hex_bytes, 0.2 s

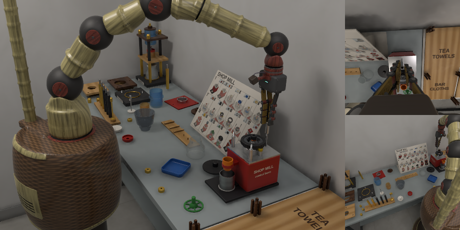R 337 655 1324, 0 100 0, 44 0 -90, 11. Camera 907, -1 43 90, 100 2 0

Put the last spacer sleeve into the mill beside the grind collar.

803807875800800800F10
